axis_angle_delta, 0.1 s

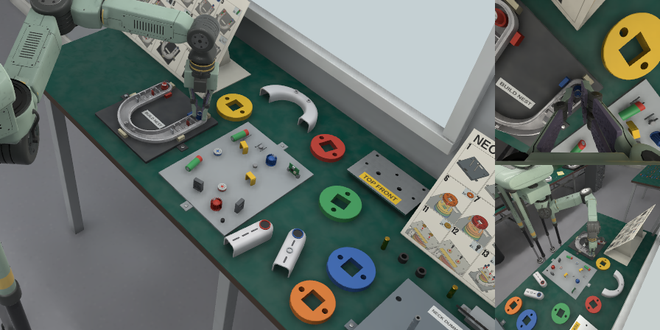R 725 -11 41, 0 0 -100, 75 -66 0, 12. Base. Camera -10 -937 1093, 49 48 -73, 77 -63 10

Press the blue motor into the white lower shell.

position: 0.0 0.0 0.0; rotation: 0.33 0.94 0.00 0.5; gripper: 2.8
base: 0.0 0.0 0.0
